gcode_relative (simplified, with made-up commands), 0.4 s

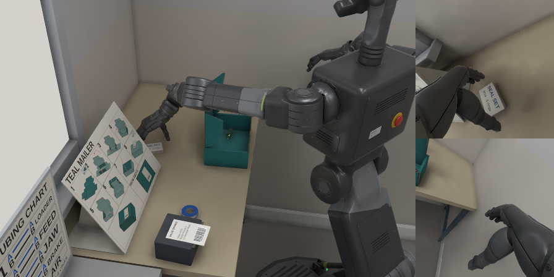R 407 -374 1012, 16 5 -99, 94 30 17, 96, tips 15 -12 123, 21 106 124, 4 107 125, -12 107 122, -28 104 103. L 622 318 865, 0 0 -100, -43 -90 0, 96, tips 15 12 123, 21 -104 125, 4 -106 125, -12 -107 122, -28 -104 102. Base. Camera -623 1036 1901, 64 -50 -59, -62 -79 1

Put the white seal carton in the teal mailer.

T2 G91 G1 X0.3 Y0.0 Z-21.8
